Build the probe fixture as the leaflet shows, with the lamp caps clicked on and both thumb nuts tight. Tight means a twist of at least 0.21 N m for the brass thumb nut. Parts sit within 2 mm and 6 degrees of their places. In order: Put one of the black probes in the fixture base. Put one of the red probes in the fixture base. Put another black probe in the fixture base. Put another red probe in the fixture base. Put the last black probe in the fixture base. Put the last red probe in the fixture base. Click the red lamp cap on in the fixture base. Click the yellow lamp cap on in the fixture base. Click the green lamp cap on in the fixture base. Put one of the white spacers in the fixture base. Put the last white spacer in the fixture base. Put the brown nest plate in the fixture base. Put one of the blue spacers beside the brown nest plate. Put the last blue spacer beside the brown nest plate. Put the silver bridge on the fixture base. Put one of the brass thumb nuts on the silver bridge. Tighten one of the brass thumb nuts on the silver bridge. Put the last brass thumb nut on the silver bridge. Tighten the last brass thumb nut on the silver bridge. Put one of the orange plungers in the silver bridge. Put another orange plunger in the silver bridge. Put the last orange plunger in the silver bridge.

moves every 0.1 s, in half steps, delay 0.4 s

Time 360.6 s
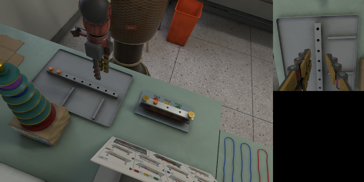C557 R482646361501600500467500406034e499495426

R399520535
R402530534
R414542530
R435556523
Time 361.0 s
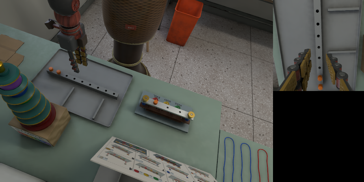C557 R459648369501600500467500406034e486496429

R458558515499502503500
R483548507
R499532503
hold
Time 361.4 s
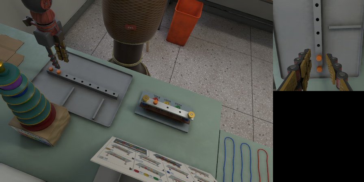C557 R438655377501600500467500406034e473502430

hold
R501496502
hold
hold
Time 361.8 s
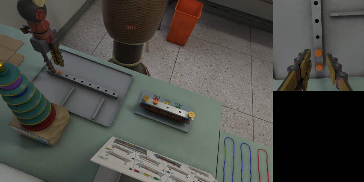C557 R432666379501600500466500406034e468510428

hold
R505496502
hold
R505496502
